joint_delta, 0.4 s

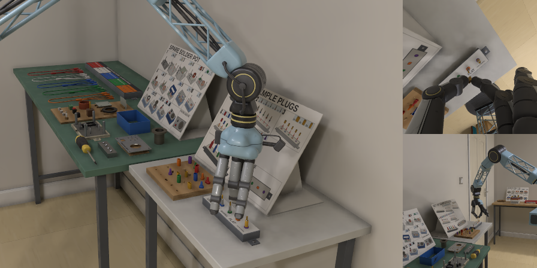R joints -10 51 -31 91 28 48 92, 770 -157 96, -4 -5 -100, -54 -84 7, 4, tips 0 -15 176, 30 106 172, 0 13 178, -30 96 176. Torso joints 528. Camera 367 -1214 676, 26 90 -36, 96 -27 3

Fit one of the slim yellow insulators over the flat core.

R500503500501504491503496t500507497i500502499m500487495r500500500
